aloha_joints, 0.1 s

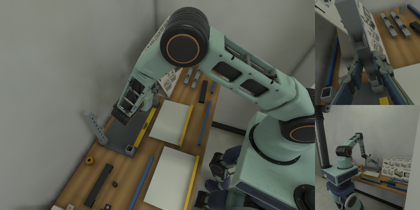R joints -16 55 2 99 -72 73 -27, 542 -98 949, 13 -89 -43, -99 -15 1, 21. Torso joints 417. Base. Camera 216 395 1564, 33 -53 -79, -87 -50 -3
[-0.276, 0.963, 0.043, 1.725, -1.250, 1.269, -0.474, 0.15, 0.417, 0.000, 0.000, 0.000]

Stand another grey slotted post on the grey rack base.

[-0.278, 0.974, 0.041, 1.721, -1.252, 1.268, -0.468, 0.00, 0.417, 0.000, 0.000, 0.000]
